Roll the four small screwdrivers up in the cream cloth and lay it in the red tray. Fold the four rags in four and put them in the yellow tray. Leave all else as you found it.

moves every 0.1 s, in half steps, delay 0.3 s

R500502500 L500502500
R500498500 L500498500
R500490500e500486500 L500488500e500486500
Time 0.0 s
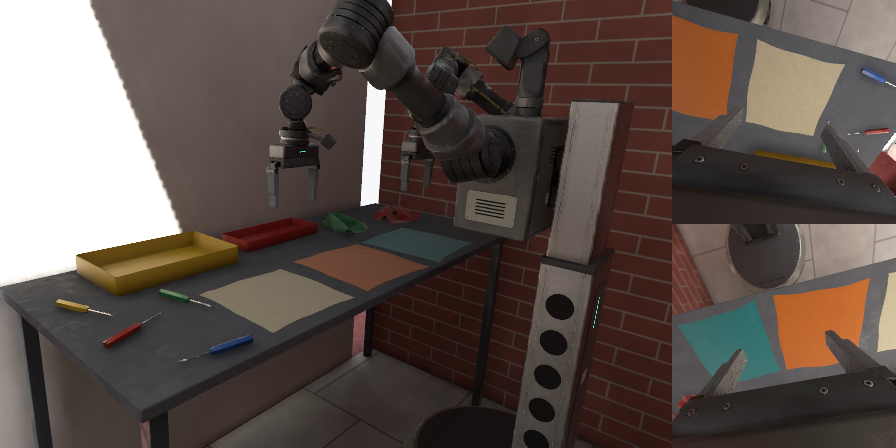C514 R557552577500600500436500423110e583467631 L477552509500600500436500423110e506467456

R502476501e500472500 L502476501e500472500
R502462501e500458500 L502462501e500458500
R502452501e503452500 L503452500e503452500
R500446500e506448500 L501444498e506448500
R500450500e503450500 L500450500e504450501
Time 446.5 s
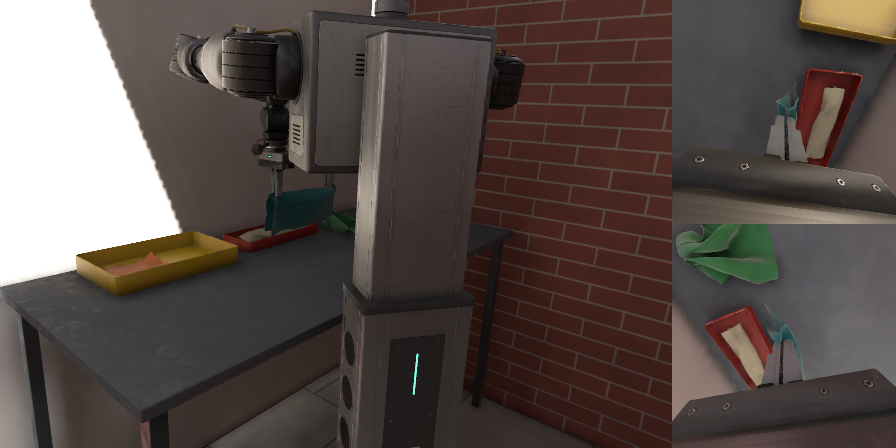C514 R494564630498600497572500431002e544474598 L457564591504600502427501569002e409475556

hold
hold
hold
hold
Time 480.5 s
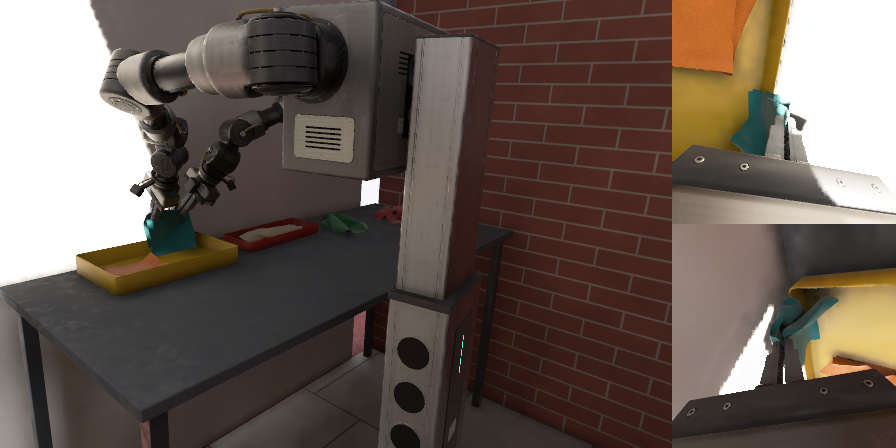C514 R388581585439578513562558447005e477497606 L374581568460581542437442552004e400494484

R531500474 L532500475
R529506475497500497500 L529508475497500497500
R529514475497500495500e502498504 L530514478497500495500
R528520477497500495500e500504500 L528520477497500495500
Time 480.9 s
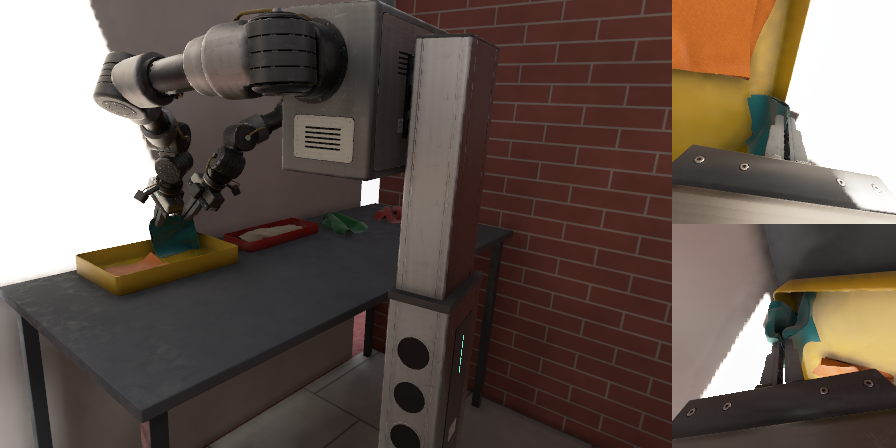C514 R392583581439578513563557447005e478497607 L378582564461582542437443552004e398493481

R527522478497500495500e502506501 L528522477497500495500
R525524480495500496500e503510500 L527524478495500496500
R525526480495500496500 L525524480495500496500
R525528480497500495500 L524526481495500496500
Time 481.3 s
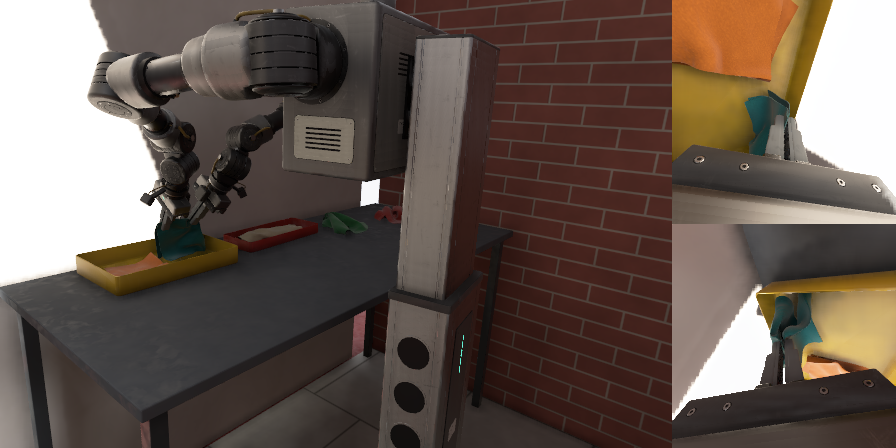C514 R399585575442580511564554446005e479499607 L385585559463584540435446553004e397495478

R524528481497500495500 L523530480497500495500e500508497
R521528481 L524530481497500495500
R524530481497500497500 L524530481
R524530481495500496500 L524530481497502497500
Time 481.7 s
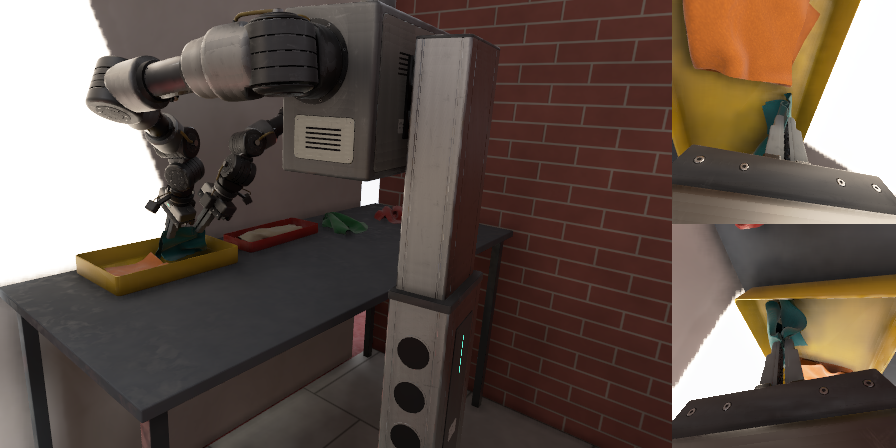C514 R404590571444583509566551444005e479501607 L390590554466586538434449555004e397497478

R523530483497500495500 L521530481495500496500
R520532483497500495500 L520530483495500496500
R520532483 L520532483497500495500
R520532483495500496500 L519532484497500495500
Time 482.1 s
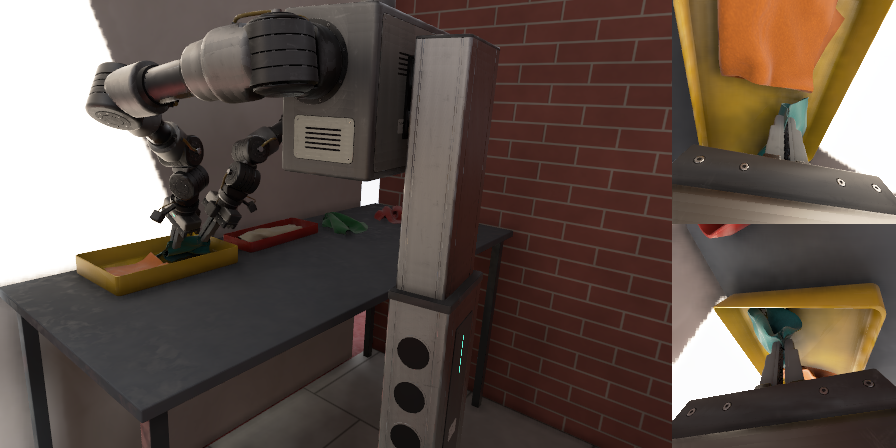C514 R408595568446584507567548443005e480505607 L394595551468587537433452556004e397499477

R520532483 L519532484495500496500
R513524490497500497500 L515524489497500497500
R511518494 L509516492
R504508498498500499500e496494499 L504508495498500499500
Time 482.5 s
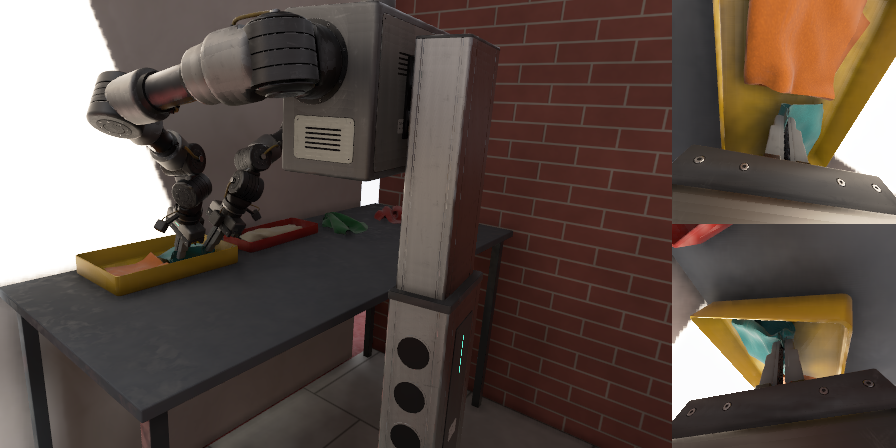C514 R412601564448586505568545442005e480509606 L398601548471589534431456557004e397503476

R501504498e494492498
Re497494500
hold
hold
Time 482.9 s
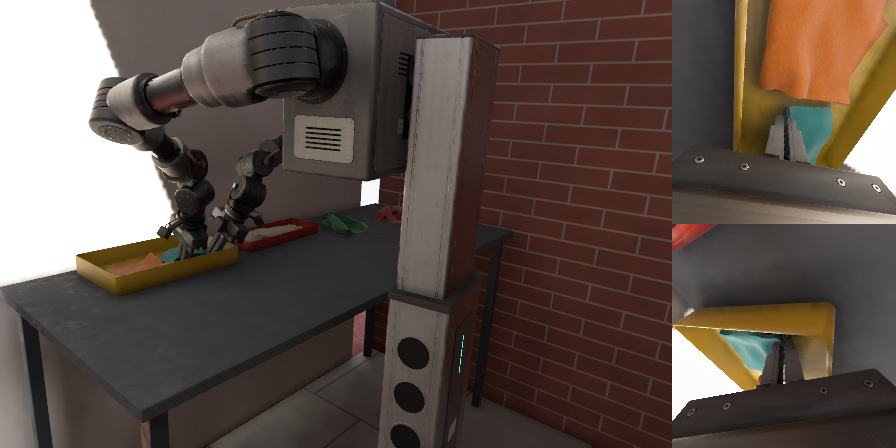C514 R414604563450586504569543442005e481511605 L400604546472590533430457558004e398505476

R497490503498500496500 L497490503498500499500
R493474505497500495500 L492476506497500495500
R487456510494498492500 L488456511494500492500e497460513
R484446513491498489500 L484446513491500489500e497448516
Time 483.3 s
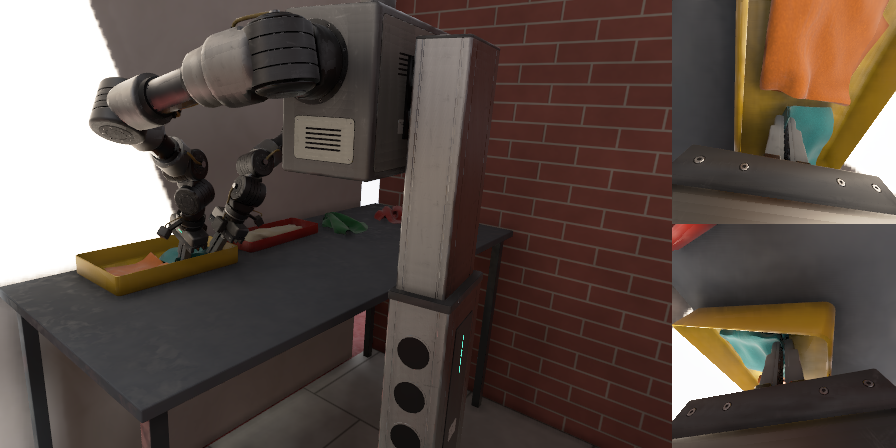C514 R414604563450586504569543442005e480510605 L400604546472590532430458558004e398505476

R485436514490500487500 L485436514489500488500
R489434509490500487500 L489436509489500488500
R492434506490500487500 L492434506489500488500
R495434503490500487500 L495434503489500488500
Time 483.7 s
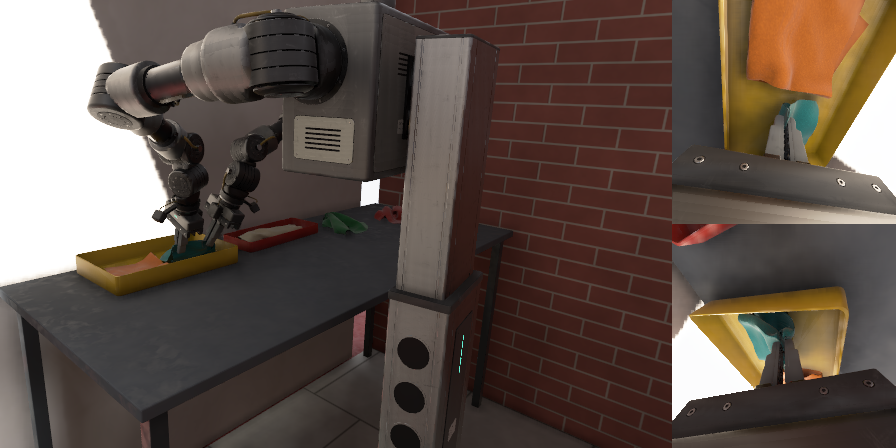C514 R411595565455589499572535440005e480504607 L397595548477593528428465560004e397499478

R496434502489500488500 L497432503490500487500
R500434500489500488500e496444505 L500434500490500487500
R505434497490500487500 L505434494489500488500e502446507
R512434486490498487500 L513436488488500487500
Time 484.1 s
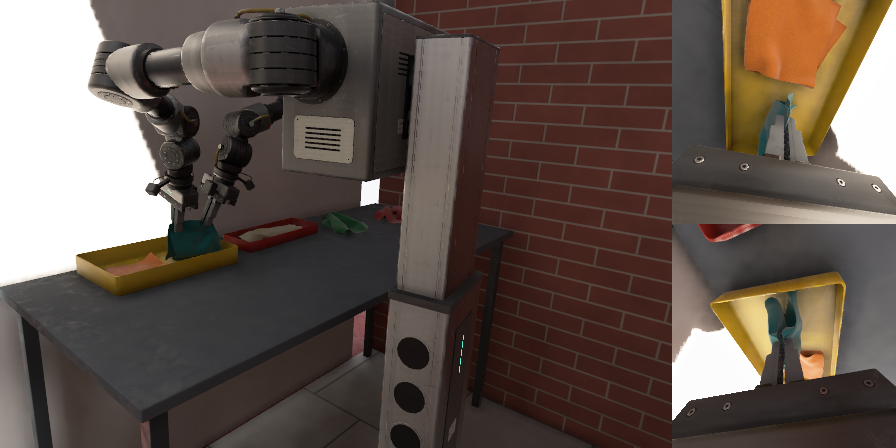C514 R410581566464593493575524438005e478494608 L396581549485597521426475562004e397489480

R523446473490498487500 L525444474489498488500
R535466462491496489500 L538466459489496488500
R539478455494496492500 L542478452492496491500
R543488450495496493500 L544490448494496492500
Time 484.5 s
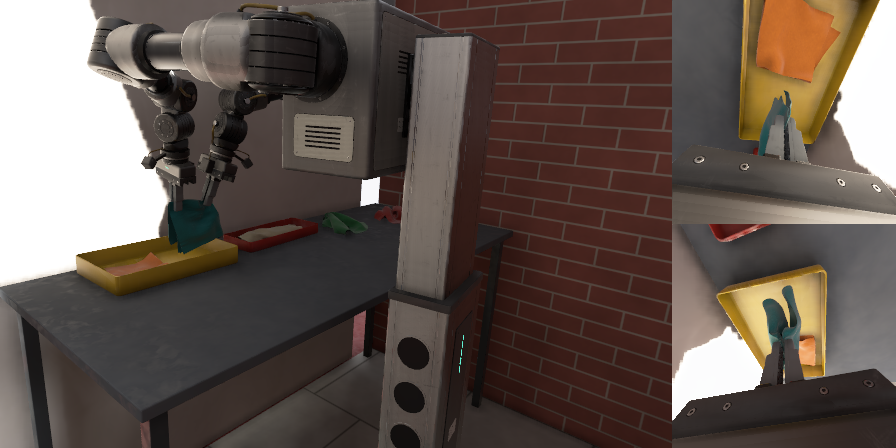C514 R411567565472595486577513437005e478483609 L397567548494599514424486563004e397478481

R546498447495496493500 L549498447495496493500
R547502448495496493500 L550502445495496493500e483496467
R546504450497496495500 L550504448497496495500e490490475
R547506451497496495500 L550504448497496495500e494480482
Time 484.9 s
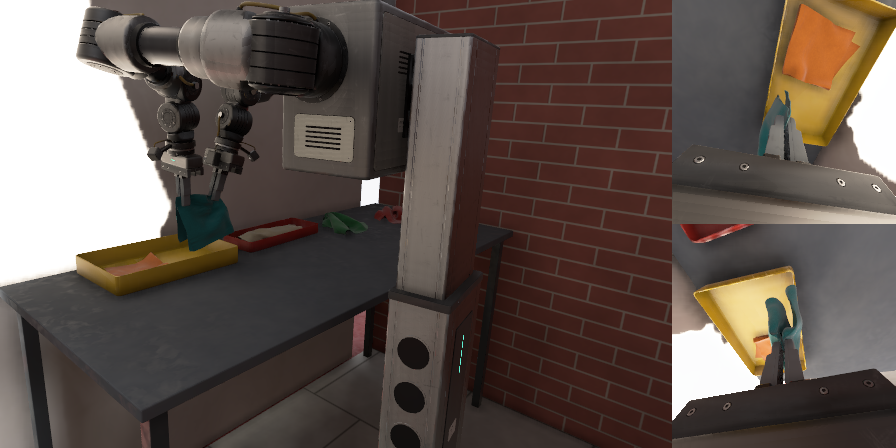C514 R420563555478596481579506439004e478480609 L406563538499600509421494561004e395475476

R549508450495496496500 L550508448497496495500e493486481
R549512452497496497500 L552512449495496496500e492494482
R549516452497496497500 L552516452
R549518455 L550518454497498497500
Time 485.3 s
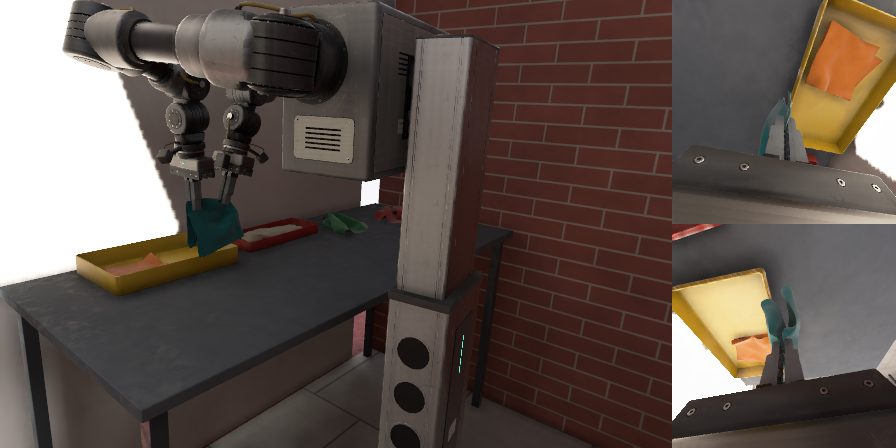C514 R429563545482596478581502441004e477481608 L416563527502600507420497559004e392473471

R551522457498496499500 L552522455
R549524458 L552524458500496497500
R548526460501496498500 L552526458500496500500
R550526461 L548524460
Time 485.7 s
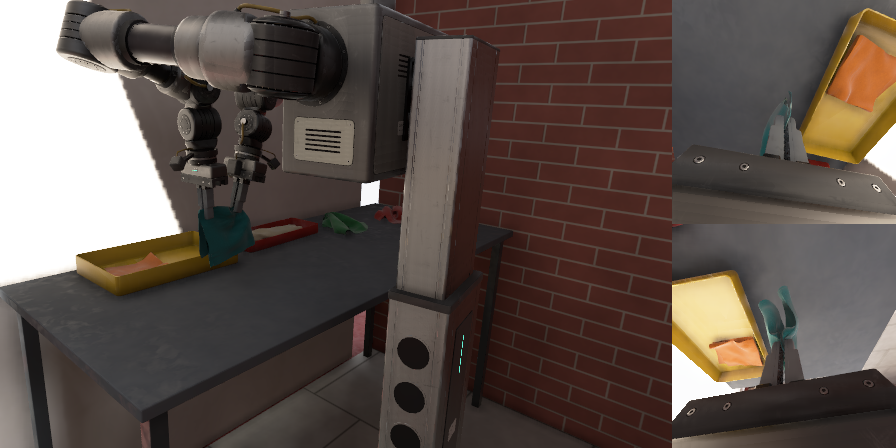C514 R439566535483596476582500443004e475484606 L426566518504600506418500558004e391474468

R536518470500498500500e486508480 L537518469
R524512481 L524512481498498499500
R509506492 L512506492
hold
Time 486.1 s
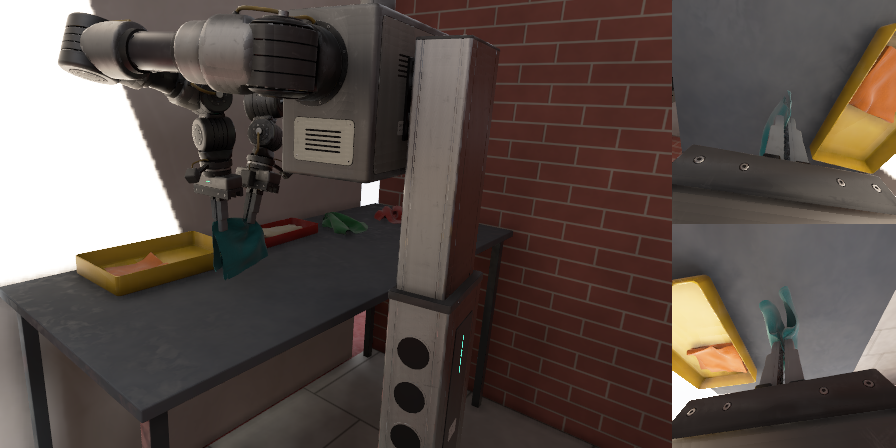C514 R449571527484596476583500444004e472489602 L436571509504600506417499556004e391479469

L500502500
hold
hold
L500502500
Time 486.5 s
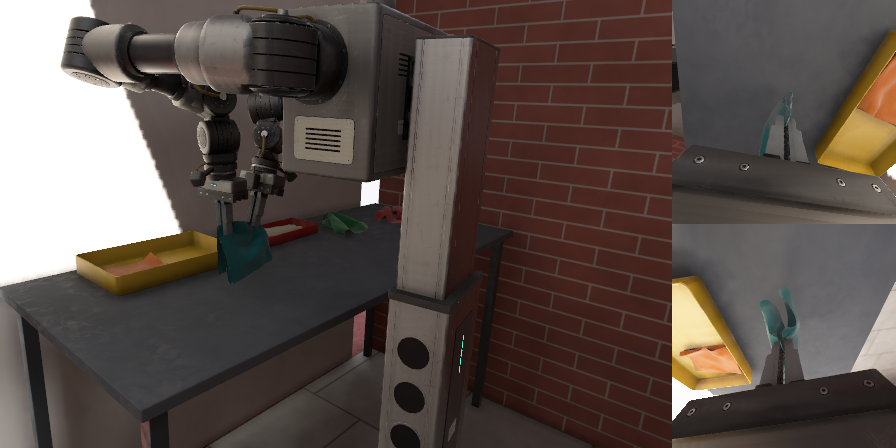C514 R450571526484596476583500445004e471490600 L438571508504600506417500556004e391480469

hold
hold
B503500499
B513500493
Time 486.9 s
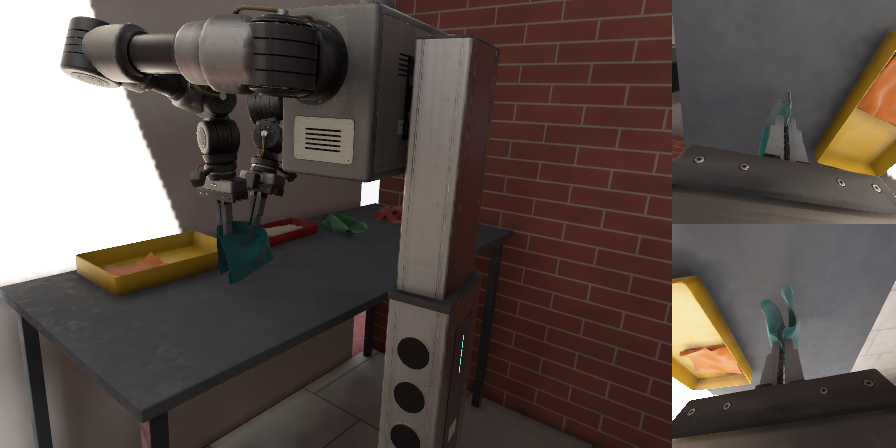C514 R450571526484596476583500445004e471490600 L438571508504600506417500556004e391480469

B529500484
B544499475
R492508509 B551499471
B550499472
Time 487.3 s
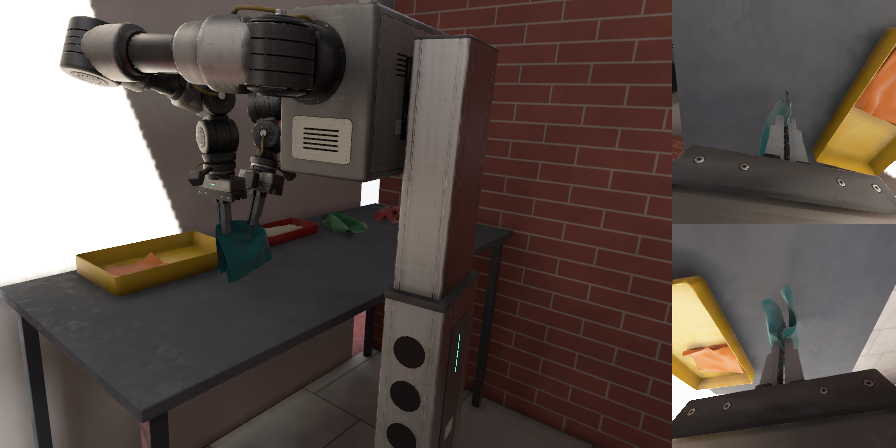C514 R449571527483596476583500444004e470490602 L437571509504600506417500556004e390480471

R502502501 L502502501 B542499477
B526499485
hold
hold
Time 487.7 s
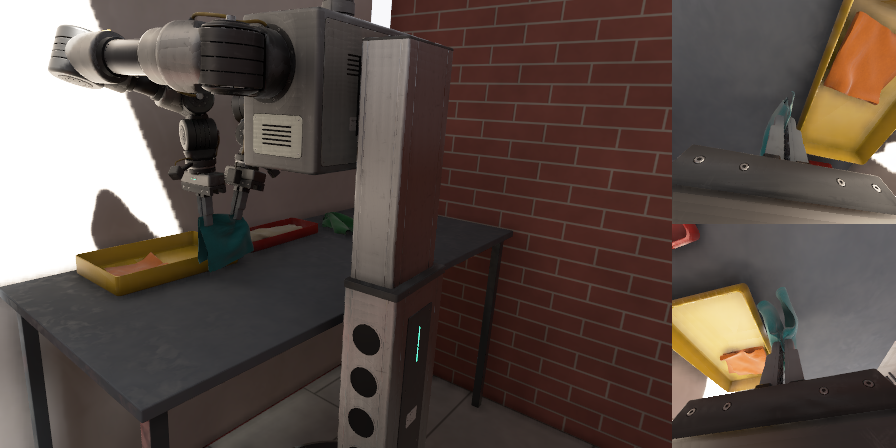C514 R435572546482596477578499438004e463490616 L421572529505600505422501562004e373481491

hold
hold
hold
hold
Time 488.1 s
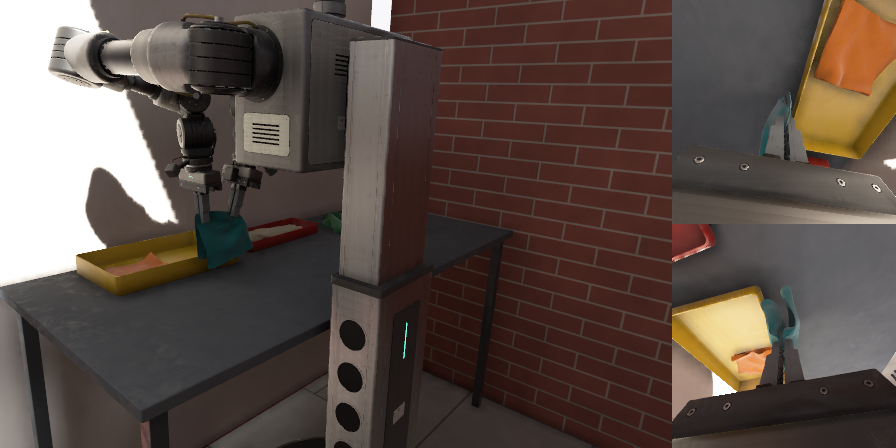C514 R433571549482596477577500436004e462490621 L419571532505600505423500564004e368481499

R500502500 L500502500
hold
hold
hold
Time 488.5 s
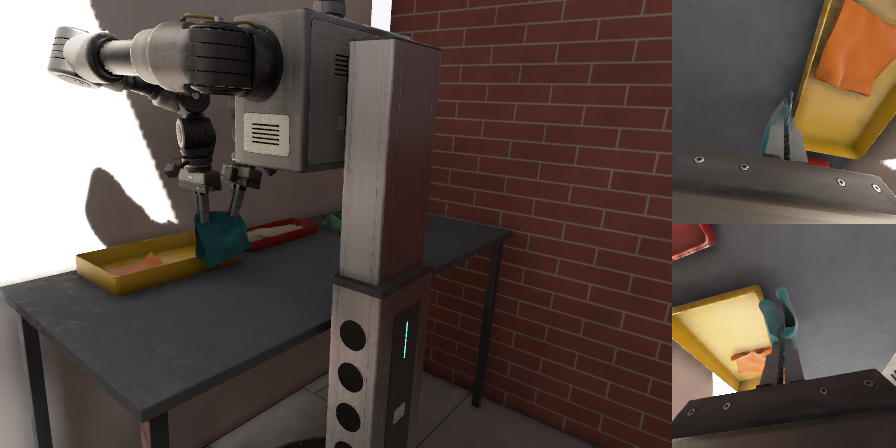C514 R433572549482596477577499436004e461490621 L419572532505600505423501564004e368481499

hold
hold
hold
hold
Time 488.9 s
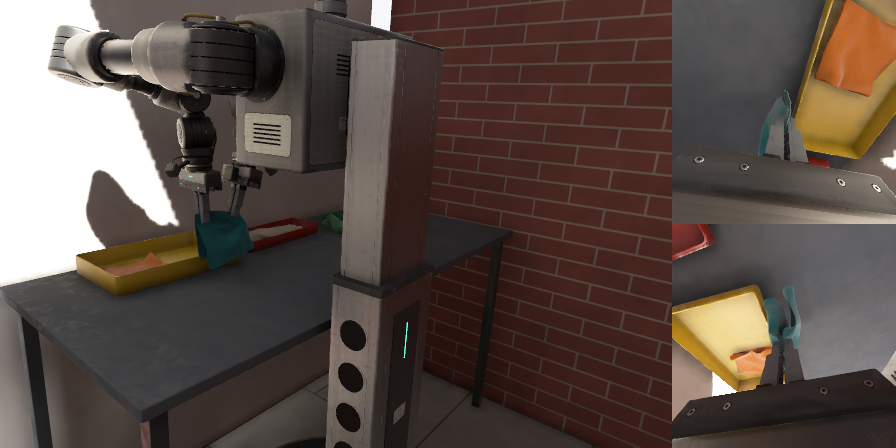C514 R433571549482596477577500436004e461490621 L419571532505600505423500564004e368480499

hold
hold
hold
hold
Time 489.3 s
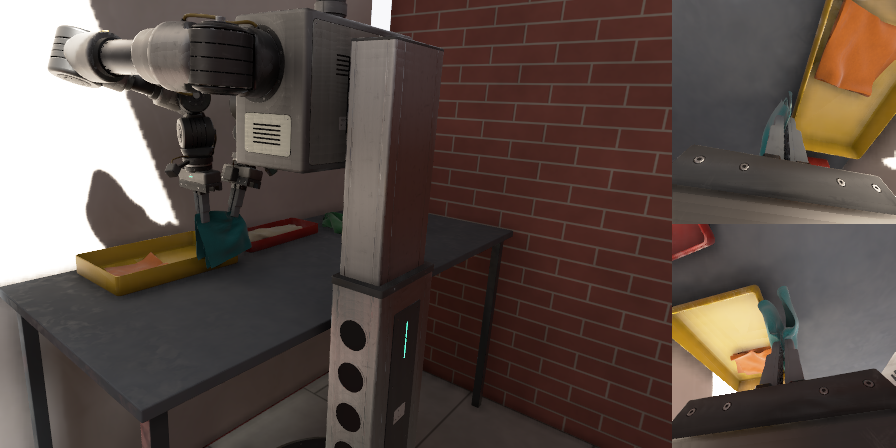C514 R433571549482596477577500436004e461490621 L419571532505600505423500564004e368481499

hold
hold
hold
hold
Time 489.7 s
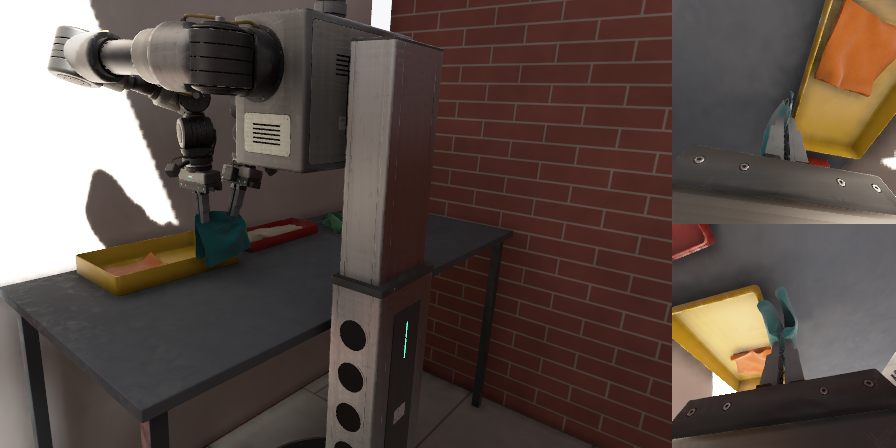C514 R433571549482596477577500436004e461490621 L419571532505600505423500564004e368481499

hold
hold
hold
hold
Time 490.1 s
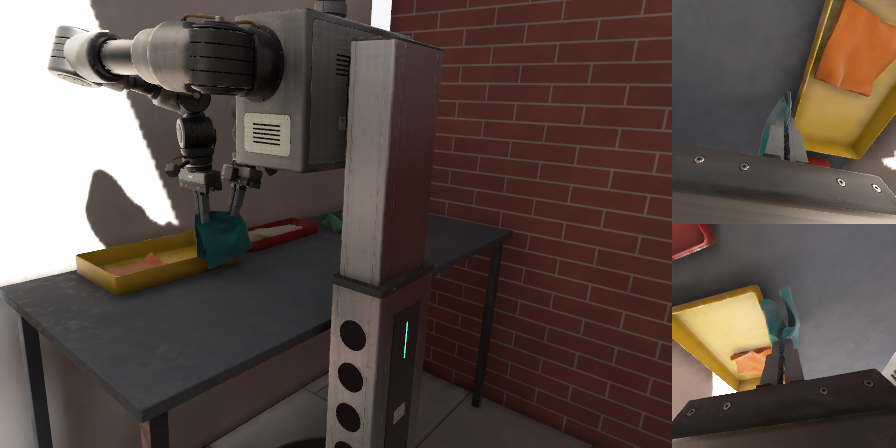C514 R433571549482596477577500436004e461490621 L419571532505600505423500564004e368481499

hold
hold
hold
hold
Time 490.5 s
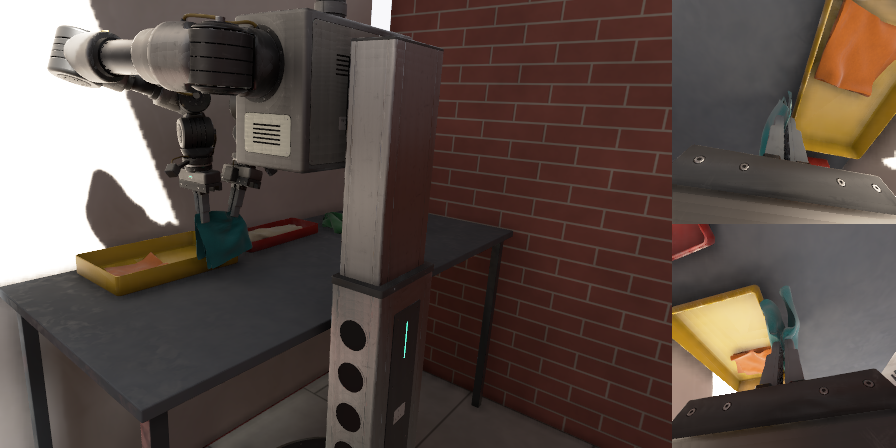C514 R433571549482596477577500436004e461490621 L419571532505600505423500564004e368481499

hold
hold
hold
hold
